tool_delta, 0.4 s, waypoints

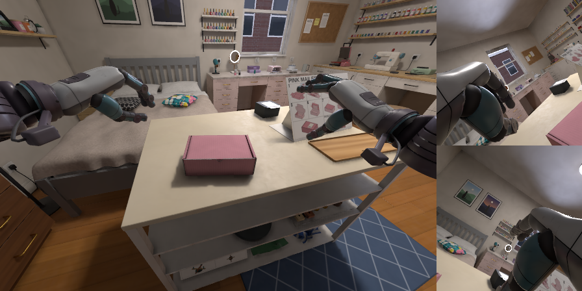R 265 158 411, -22 58 79, -15 -82 56, 119, tips 21 -13 152, 30 130 153, 6 130 155. L -201 138 380, 30 70 65, -29 71 -64, 21, tips 21 -38 153, 30 -79 155, 6 -79 154. Base. Head 4 34. Camera 1180, 0 56 83, 100 0 0

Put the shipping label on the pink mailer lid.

R500500500t500500500i500499500m500500500 L500500500500500500500t500500500i500500500m500500500 B527527495 E499500
